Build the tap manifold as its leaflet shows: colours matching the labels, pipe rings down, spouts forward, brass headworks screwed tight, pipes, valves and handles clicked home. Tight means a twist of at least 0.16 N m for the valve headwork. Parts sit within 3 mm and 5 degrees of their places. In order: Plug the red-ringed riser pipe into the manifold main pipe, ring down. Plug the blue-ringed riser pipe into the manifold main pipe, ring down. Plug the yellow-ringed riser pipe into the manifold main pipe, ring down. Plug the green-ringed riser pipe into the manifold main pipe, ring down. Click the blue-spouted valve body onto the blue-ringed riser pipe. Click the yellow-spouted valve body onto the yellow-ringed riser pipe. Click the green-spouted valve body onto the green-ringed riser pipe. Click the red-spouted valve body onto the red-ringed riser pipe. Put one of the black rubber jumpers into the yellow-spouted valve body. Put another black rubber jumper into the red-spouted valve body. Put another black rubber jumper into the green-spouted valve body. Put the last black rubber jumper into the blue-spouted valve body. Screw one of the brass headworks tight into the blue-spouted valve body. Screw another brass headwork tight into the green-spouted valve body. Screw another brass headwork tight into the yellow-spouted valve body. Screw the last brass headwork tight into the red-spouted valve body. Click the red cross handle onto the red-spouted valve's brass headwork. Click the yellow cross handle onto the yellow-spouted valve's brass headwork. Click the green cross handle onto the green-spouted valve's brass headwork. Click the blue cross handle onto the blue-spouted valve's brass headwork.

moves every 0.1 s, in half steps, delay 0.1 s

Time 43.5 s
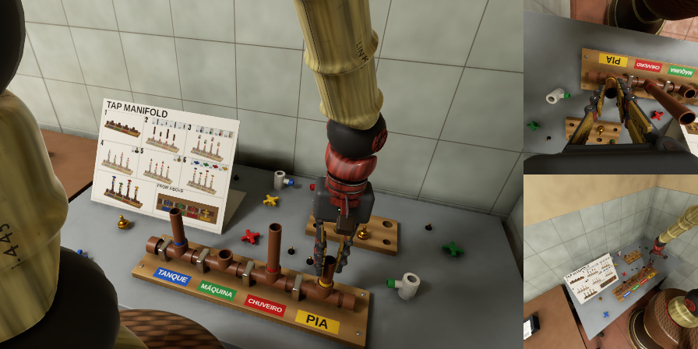C534 R533623359500600500401500512022e490468318

R499494499
hold
hold
R499496499501500499514
hold
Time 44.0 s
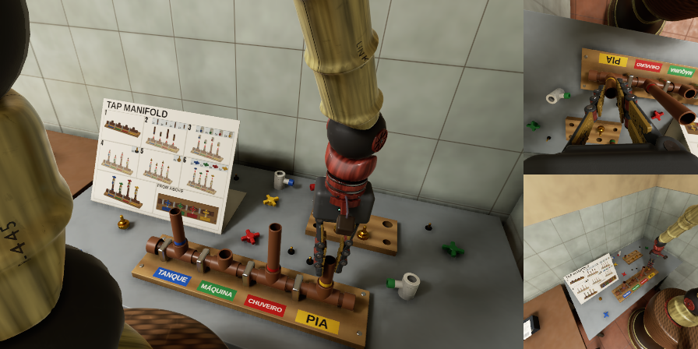C534 R533623359500600500401500512022e490468317

hold
hold
R497498497500500500500
hold
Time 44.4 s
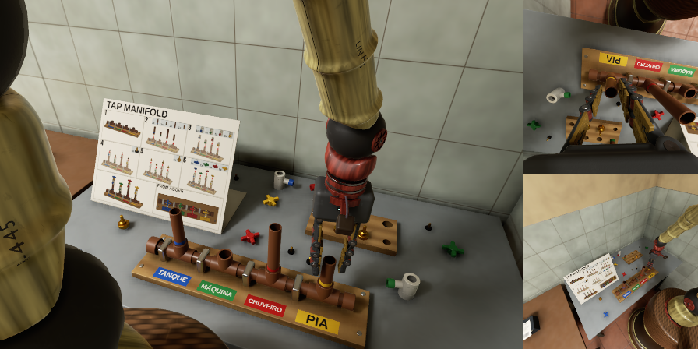C534 R533623359500600500401500512036e490468317

hold
hold
R499492499
R499484499
R497468497
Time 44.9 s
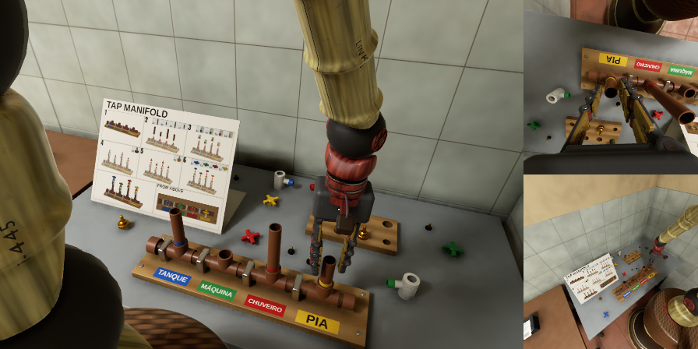C534 R533622359500600500401500512036e489468317

R497454500500500500507
R501438514
R504436537
R508456565500498500500
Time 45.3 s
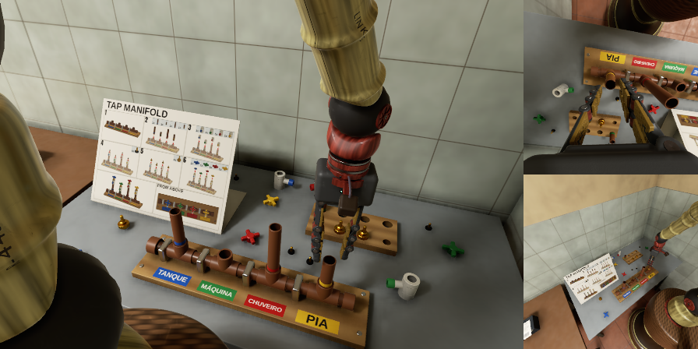C534 R533611363500600500401500512041e484463313

R512486587500496500500
R513510601499494501500
R513520604500496500500
R511528600503496500500
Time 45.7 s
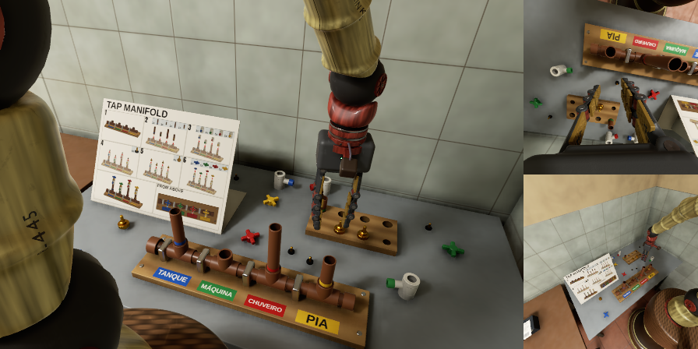C534 R536611383500600499400500509043e489469325

R511530597503496500500
R511530597503496500500
R513530599503496500500
R514532600503494500500
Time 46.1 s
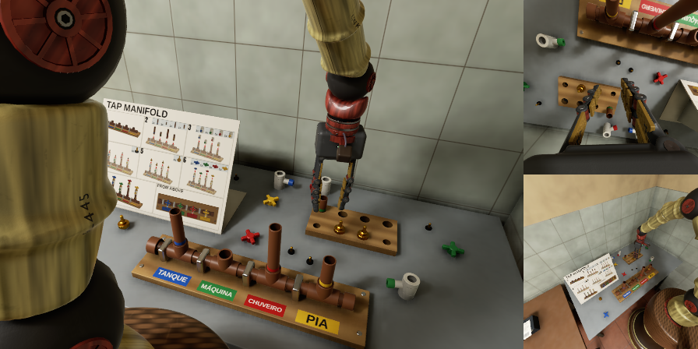C534 R539618403499600499400499506043e495478340

R511534600
R511534597503496497500
R511534592503496497500
R510532577
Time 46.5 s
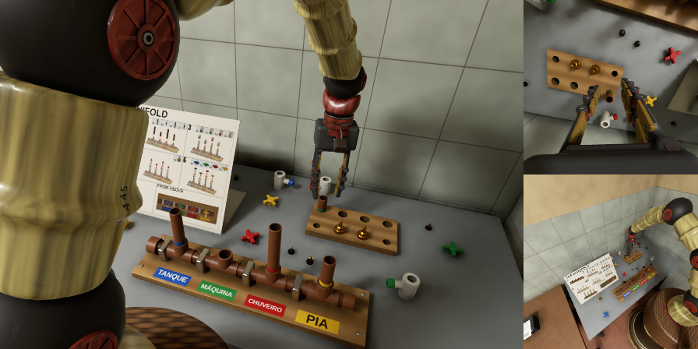C534 R541626424500600499400500503043e499491354

R508530562503498500500
R504528537
R502524515
R499516501
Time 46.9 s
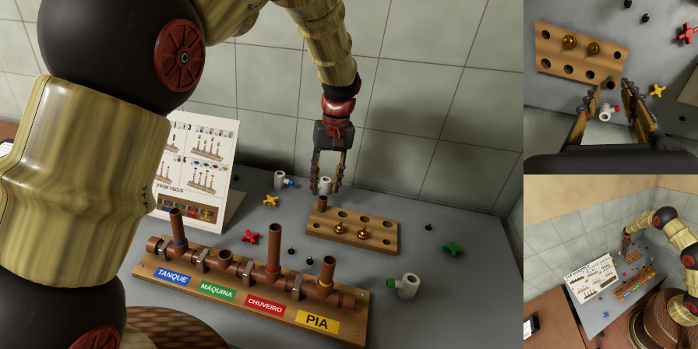C534 R543633433500600499400500502043e501499361

R497508497
hold
hold
hold
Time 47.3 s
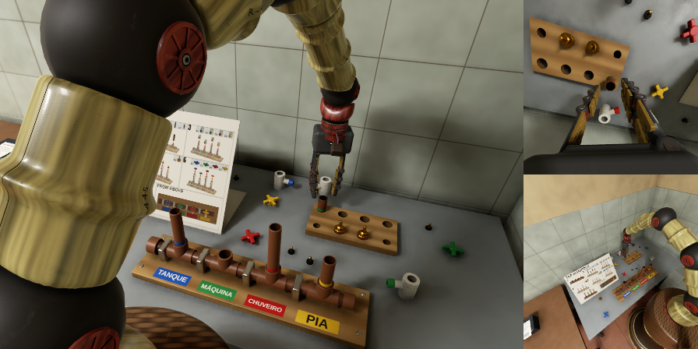C534 R542634433500600500400500502043e501500361

hold
hold
R500494497
hold
hold
R497496497
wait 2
R500506497
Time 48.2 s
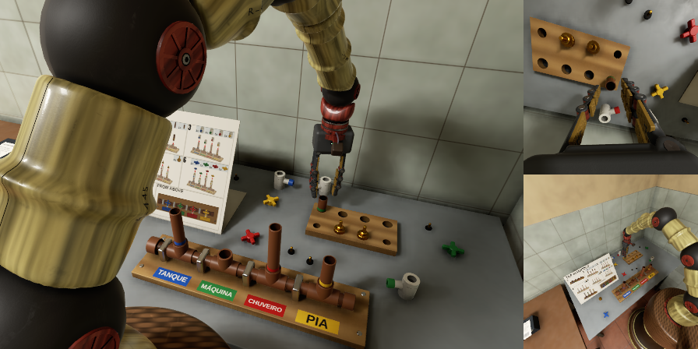C534 R542634433500600500400500502043e501500361

R500516497500500500492
R498534496
R499540499
R497538497
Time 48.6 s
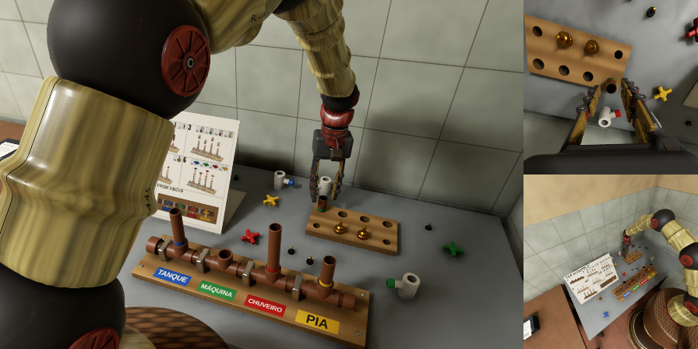C534 R543640433500600499400500502038e502504363

R499522499
hold
hold
R497496497
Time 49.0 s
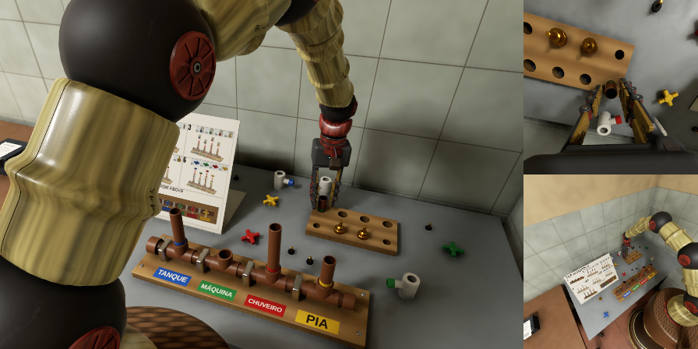C534 R543644433500600500400500502035e503506364

R497498497501500499464
hold
R499496499500500500500
hold
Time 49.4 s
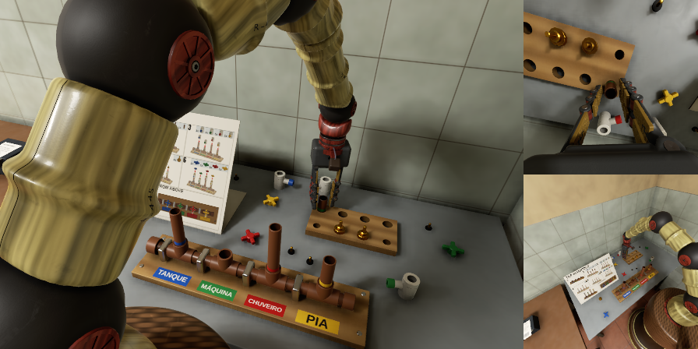C534 R543644433500600500400500502034e502506364

hold
hold
hold
hold
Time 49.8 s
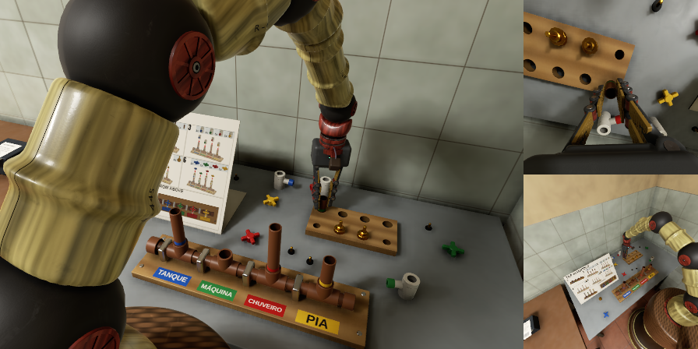C534 R543644433500600500400500502023e503506364

hold
hold
hold
hold
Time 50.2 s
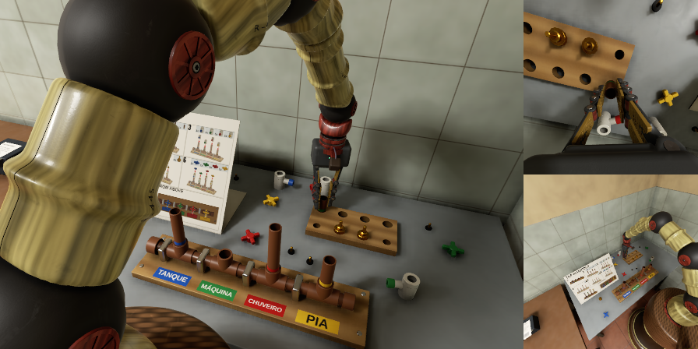C534 R543644433500600500400500502022e503506364

R498490496
R498484496
R499470499
R496458496
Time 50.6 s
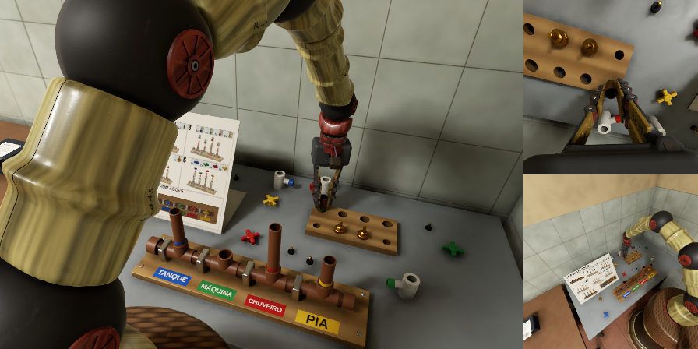C534 R543641433500600500400500502022e502504363

R479448481
R460444463500502500500
R438450446
R427458435500504500500
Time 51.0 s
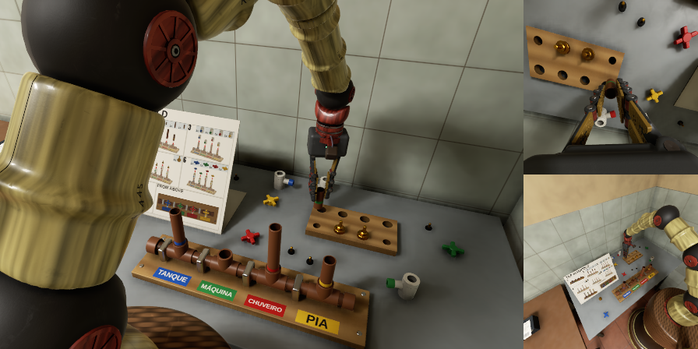C534 R536631427500600501400500503022e496493357

R418468427499504501500
R418470424499504501500
R415472424499504501500
R415472424499504501500
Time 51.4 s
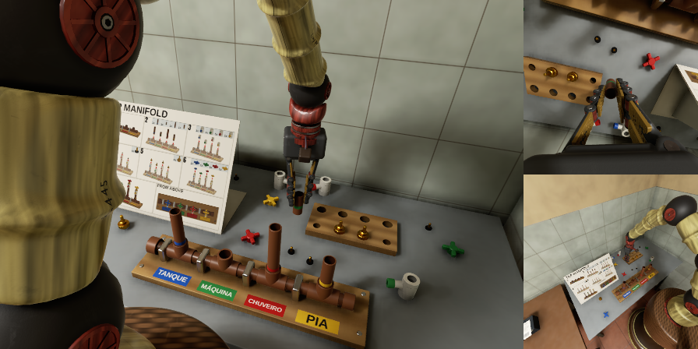C534 R519626412501600501400501506022e486480346

R413474423497504503500
R415474421497506503500
R416474423
R415474424499504501500
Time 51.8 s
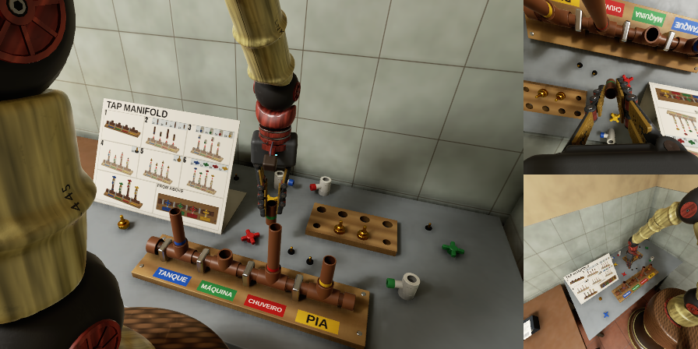C534 R501621396500600501400500509022e476471334

R416476426499504501500
R421478430499504501500
R429484438
R444492449
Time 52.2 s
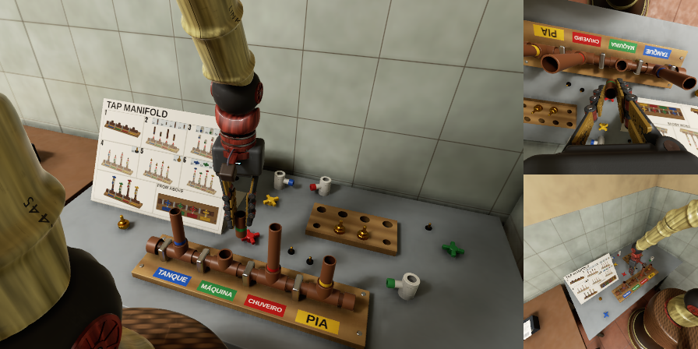C534 R485617382501600501401501512022e467464321

R465506468
R484516485
R496518496
R501510499
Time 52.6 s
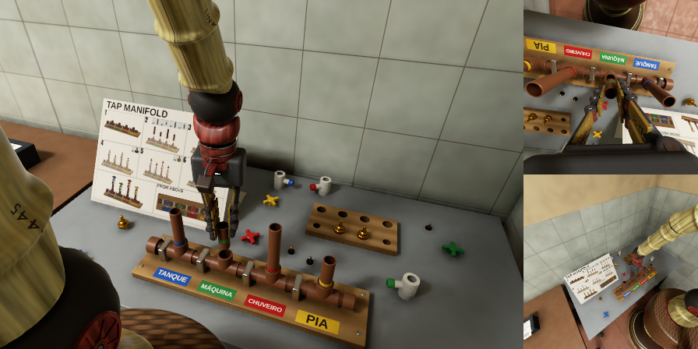C534 R480620377500600500401500512022e465464321

hold
hold
hold
R500498500
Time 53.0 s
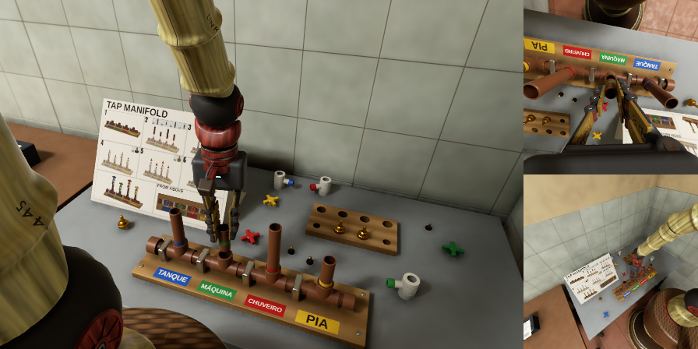C534 R480620377500600500401500512022e466464321

hold
hold
hold
hold
hold
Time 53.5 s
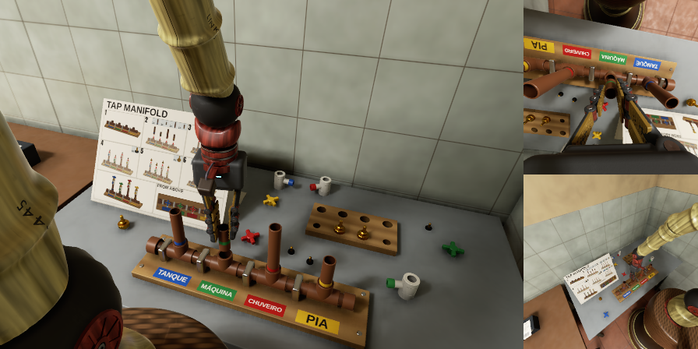C534 R480621378500600500401500512022e466464321

hold
R500500494
R500504492
R500506492
R500506494
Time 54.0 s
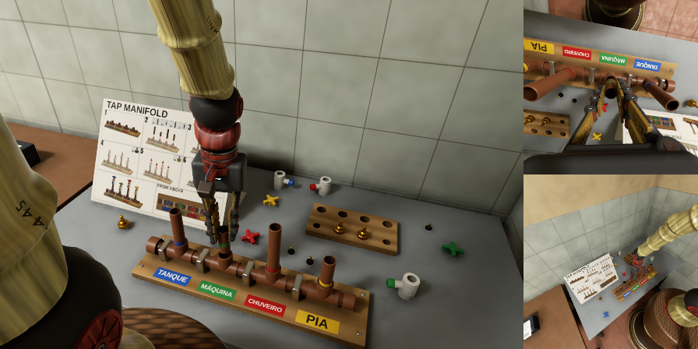C534 R480622377500600500401500512022e466465321

R500506494
R500508494
R500508497
R501510499
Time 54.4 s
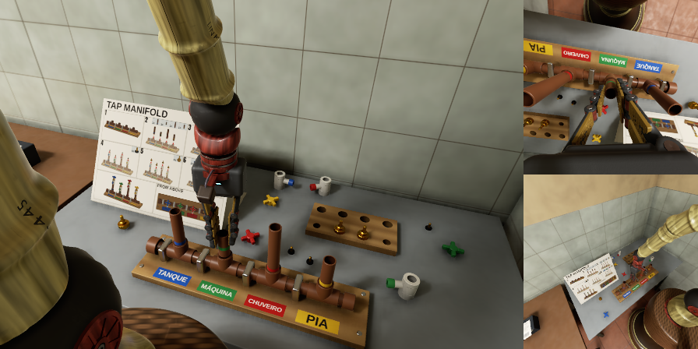C534 R480624376500600500401500512022e466466323

R500508500
R500510497
R500510497
R500510497
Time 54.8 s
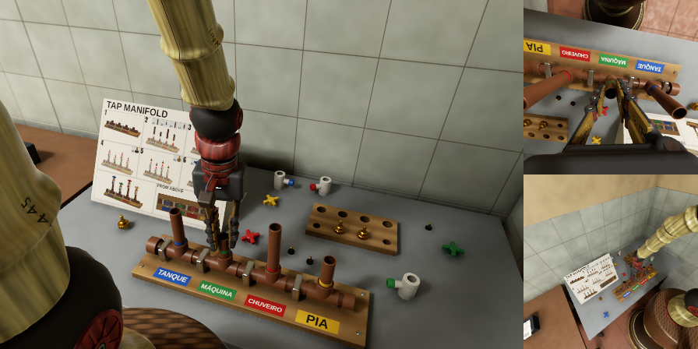C534 R480626376500600500401500512022e467467325

R499508499
R500508497
R500510497
R500510497
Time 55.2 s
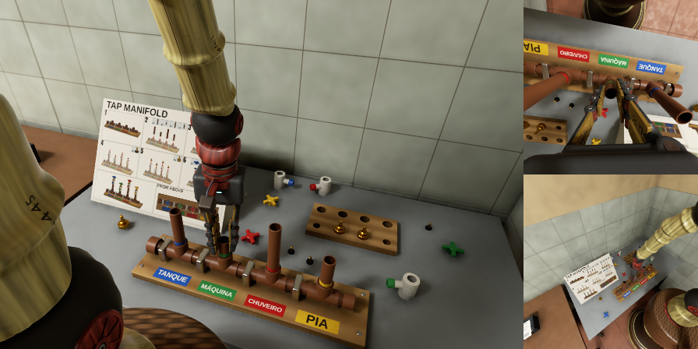C534 R480629376500600500401500512022e467468327

R500510497
R500514497
R500518497
hold
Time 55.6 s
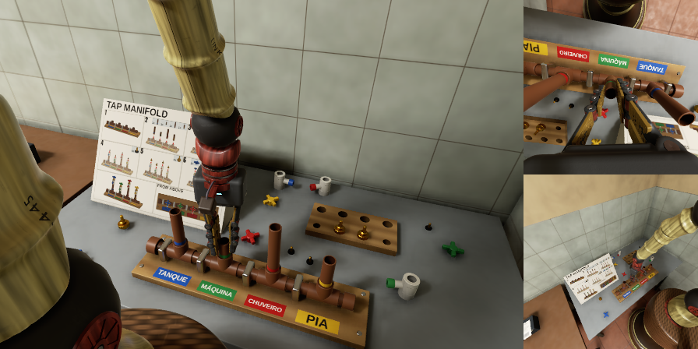C534 R480629376500600500401500512022e467469328

hold
R500506497
R500496497
R500492497
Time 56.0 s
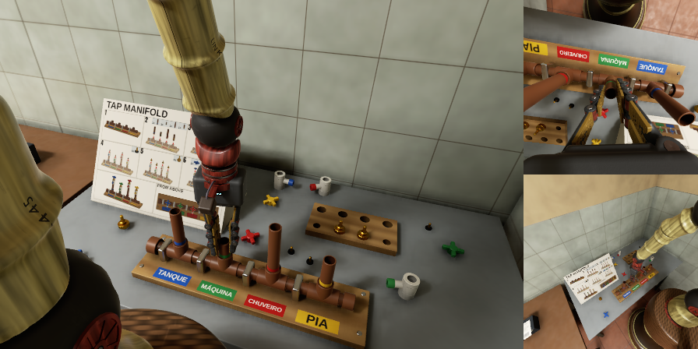C534 R480629376500600500401500512022e467469327

hold
hold
R500494497500500500514
R500496497
hold
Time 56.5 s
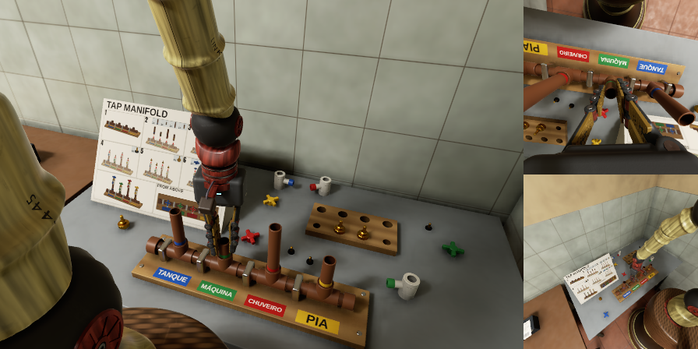C534 R480629376500600500401500512022e467468327

hold
hold
hold
hold
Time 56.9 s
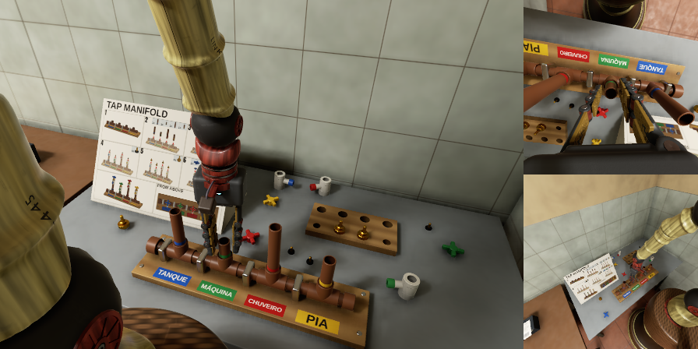C534 R480629376500600500401500512036e467468327

hold
hold
hold
R501500499
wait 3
